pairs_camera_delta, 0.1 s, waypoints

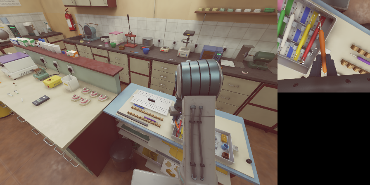R 255 189 755, 0 77 64, -100 6 -7, 10. Base. Camera 724, 0 -77 -64

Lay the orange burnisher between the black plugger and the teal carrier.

position x=+160 y=+60 z=-41 rotation rx=-0.2 ry=+19.8 rz=+16.4 grip=-10 | base forward=+0 left=+0 turn_left=+0.0
